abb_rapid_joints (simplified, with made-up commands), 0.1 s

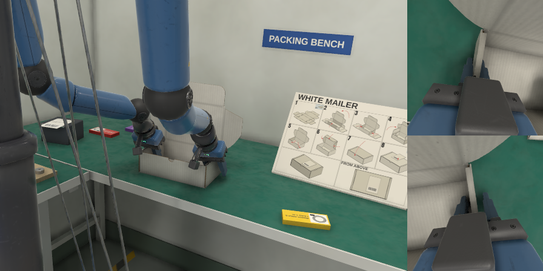R joints -20 7 66 -18 -44 16, 542 -94 25, 53 -3 -85, 19 -97 15, 36. L joints -18 -1 75 -20 -48 38, 501 137 26, 52 10 -85, 18 -98 -1, 14. Torso joints 835. Base. Camera -427 -645 502, 80 51 -31, 55 -83 6
T_ROB_R: MoveAbsJ [-20.2,6.6,65.7,-17.6,-43.9,16.4], v10, fine, tool0;
T_ROB_R: g_MoveTo 36.3;
T_ROB_L: MoveAbsJ [-18.0,-1.0,75.2,-20.1,-47.9,38.2], v10, fine, tool0;
T_ROB_L: g_MoveTo 14.1;
Set_torso [835.2];
Set_base [0.0,0.0,0.0];

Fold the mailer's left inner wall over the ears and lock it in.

T_ROB_R: MoveAbsJ [-20.4,7.3,62.8,-19.8,-41.2,19.1], v150, fine, tool0;
T_ROB_L: MoveAbsJ [-19.1,0.5,71.0,-24.1,-46.9,41.3], v200, fine, tool0;
T_ROB_L: g_MoveTo 11.7;
Set_torso [833.5];
Set_base [0.0,-0.1,0.0];
